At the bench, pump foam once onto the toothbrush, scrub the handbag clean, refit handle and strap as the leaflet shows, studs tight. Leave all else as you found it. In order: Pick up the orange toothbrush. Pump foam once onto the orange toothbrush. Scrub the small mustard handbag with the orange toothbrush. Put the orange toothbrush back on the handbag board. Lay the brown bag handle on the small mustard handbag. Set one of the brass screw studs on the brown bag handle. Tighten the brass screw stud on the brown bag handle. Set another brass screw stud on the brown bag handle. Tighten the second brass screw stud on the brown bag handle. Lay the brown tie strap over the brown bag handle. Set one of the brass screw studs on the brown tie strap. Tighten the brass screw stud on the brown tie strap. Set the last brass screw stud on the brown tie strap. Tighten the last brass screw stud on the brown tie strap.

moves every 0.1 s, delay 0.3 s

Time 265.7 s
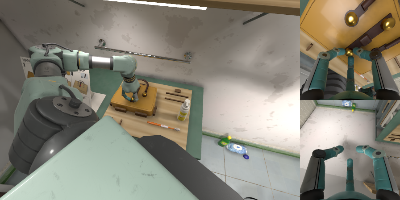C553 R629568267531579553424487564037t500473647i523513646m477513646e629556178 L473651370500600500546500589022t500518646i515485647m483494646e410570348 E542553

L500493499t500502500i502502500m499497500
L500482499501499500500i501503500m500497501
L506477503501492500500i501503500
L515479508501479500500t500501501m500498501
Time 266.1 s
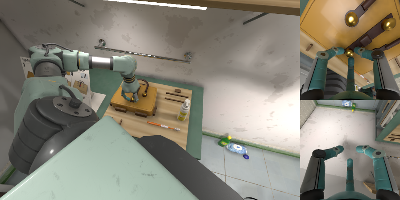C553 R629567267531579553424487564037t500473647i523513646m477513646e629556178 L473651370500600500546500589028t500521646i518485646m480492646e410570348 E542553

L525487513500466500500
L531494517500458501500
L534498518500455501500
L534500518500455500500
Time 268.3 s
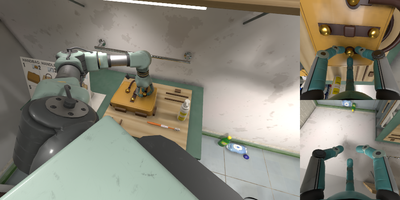C553 R629567267531579553424487564037t500473647i523513646m477513646e629556178 L490651379500600500470500595030t500523647i520488646m480489647e425578354 E542553

Lt500494500i496503500m504503500
hold
Lt500494500m505503500
Lt500494500i496502500m505502500
Lt500494500i499500500m501500500
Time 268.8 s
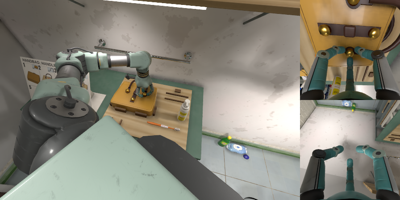C553 R629567267531579553424487564037t500473647i523513646m477513646e629556178 L490651379500600500470500596025t500520647i518489647m482490647e425578354 E542553

Lt500497499i499501500m503501499
Lt500493496i493505496m509505495
Lt500489493i487508492m516509491
Lt500485492i483510490m519511489
Li485509492
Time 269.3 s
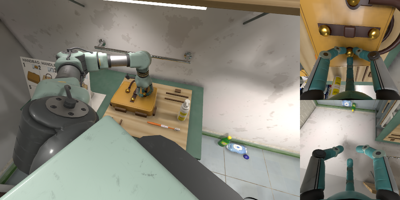C553 R629567267531579553424487564037t500473647i523513646m477513646e629556178 L490651379500600500470500595020t500517648i516490647m483490648e425578354 E542553

hold
Li486508492m518510490
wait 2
L501498499500509500500
L501498499500518500500
L501498499500526500500
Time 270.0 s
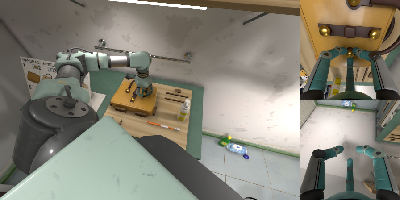C553 R629567267531579553424487564037t500473647i523513646m477513646e629556178 L489651379500600500470500595018t500516647i514492646m484491647e425578354 E542553

L502498500500528499500
L502498500500524499500
L500499499500494500500i491510494m524507489
Li490509493m524508489
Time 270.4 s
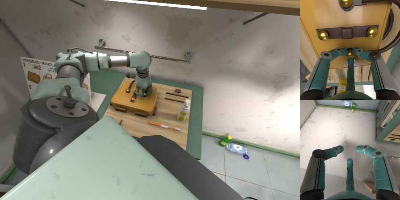C553 R629567267531579553424487564037t500473647i523513646m477513646e629556178 L489651379499600500486500599018t500516647i511491645m480493647e425578354 E542553

hold
hold
Lt500489494i486506492
L499499499500503500500
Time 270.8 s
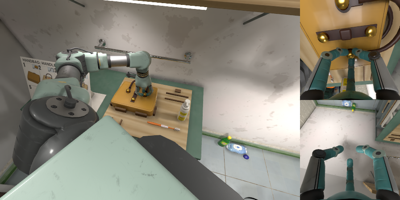C553 R630567267531579553424487564037t500473647i523513646m477513646e629556178 L489651379500600500487500599016t500514646i511493644m480493647e425578354 E542553

L500499499500512500500t500492496i489503495m517508492
L500499499500520500500t500493497i490503496m516508493
L500499499501526500500
L500499499500528500500t500492496i490505494m518507492
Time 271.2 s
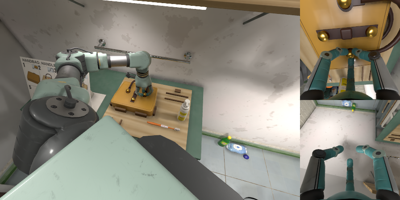C553 R629567267531579553424487564037t500473647i523513646m477513646e629556178 L489651379500600500486500599016t500514646i511493644m480493647e425578353 E542553

L500499499500529500500t500490495i489506493m520506491
L501499499500529500500t500489495i489508493m523506490
L501499498500529500500i490509493m525505489
L501499497500526500500i491510493m526503489
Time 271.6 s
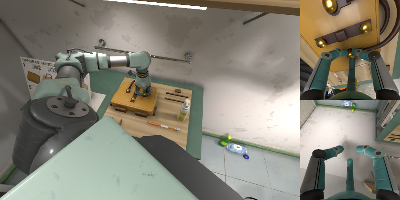C553 R629567267531579553424487564037t500473647i523513646m477513646e629556178 L489651379500600500512500599017t500514646i509491644m478496647e425578353 E542553

L500499497500518500500t500489495i491512493m526501490
hold
Li492513493m527498489
L499498499500498500500
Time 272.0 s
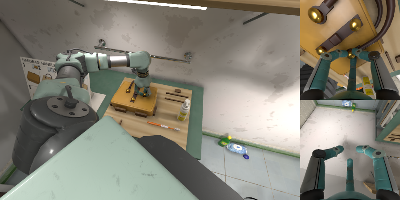C553 R629568267531579553424487564037t500473647i523513646m477513646e629556177 L489651379500600500541500591017t500514646i507489644m477499647e425579353 E542553

Li492514493m527497489
hold
Lm527496489
hold
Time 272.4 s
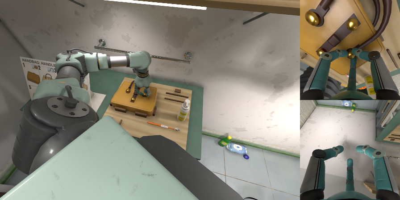C553 R629567267531579553424487564037t500473647i523513646m477513646e628556177 L489651379500600500544500590017t500514646i508490644m478499647e425579353 E542553

Lt500494497i495507496m514502495
L499499498t500499500i499501500m502500500
Lt500502500i501499500m499499500
Lt500503500i502499500m498498500
Lt500504500i504498500m498497500
L500499499t500508500i508497501m497494500
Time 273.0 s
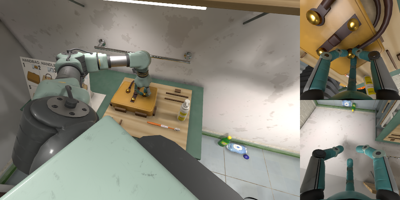C553 R629567267531579553424487564037t500473647i523513646m477513646e628556177 L489651380500600500543500590018t500515647i509490644m477499648e425579353 E542553

Lt500519500i517493502m492487499
Lt500530499i523490502m487484499
Lt500534499i520492501m489487499
Lt500535500i514494501m493492499
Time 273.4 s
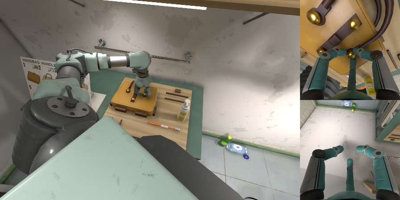C553 R629567267531579553424487564037t500473647i523513646m477513646e629556178 L489651379500600500543500590030t500520645i517487645m473493647e425579353 E542553

Lt500533502i512496501m498496500
Lt500521500i512498501
Lt500508501i512499501
Lt500488503i512500502
